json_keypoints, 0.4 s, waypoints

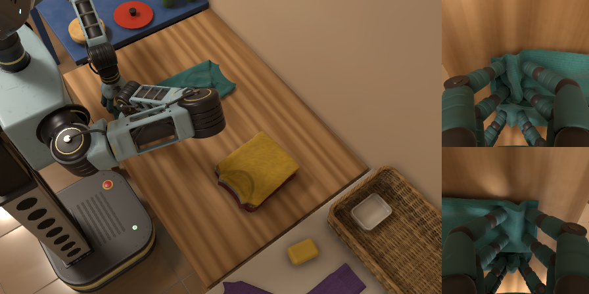R 269 -34 22, 0 17 -99, -100 0 0, 20, tips 18 -17 131, 19 19 131, -19 16 131, -19 -16 131. L 275 64 21, 0 -17 -99, 100 0 0, 18, tips 18 15 132, 19 -19 131, -19 -16 131, -19 17 131. Base. Camera 37 -725 1128, 33 37 -87, 81 -59 6
{"right": {"points": [269.0, -54.7, 139.8, 288.9, -34.1, 21.5, 249.0, -34.2, 21.5], "thumb": [18.5, -17.1, 131.1], "index": [18.6, 19.0, 131.1], "middle": [-18.6, 15.6, 131.3], "ring": [-18.6, -16.3, 131.2]}, "left": {"points": [274.6, 84.4, 139.2, 293.9, 64.3, 20.9, 256.0, 64.3, 20.8], "thumb": [18.4, 15.3, 131.6], "index": [18.6, -18.7, 131.0], "middle": [-18.6, -15.6, 131.3], "ring": [-18.6, 16.8, 131.1]}, "base": [0.0, 0.0, 0.000]}

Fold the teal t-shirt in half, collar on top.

{"right": {"points": [275.4, -55.3, 137.4, 285.7, -34.4, 19.3, 265.7, -34.4, 19.3], "thumb": [18.4, -9.3, 131.2], "index": [18.6, 11.6, 131.1], "middle": [-18.6, 6.1, 131.3], "ring": [-18.6, -8.5, 131.2]}, "left": {"points": [281.0, 85.2, 137.2, 291.1, 64.9, 19.0, 271.1, 64.9, 19.0], "thumb": [18.3, 6.1, 131.6], "index": [18.6, -11.5, 131.1], "middle": [-18.6, -6.2, 131.4], "ring": [-18.6, 9.1, 131.2]}, "base": [0.1, -0.1, 0.000]}
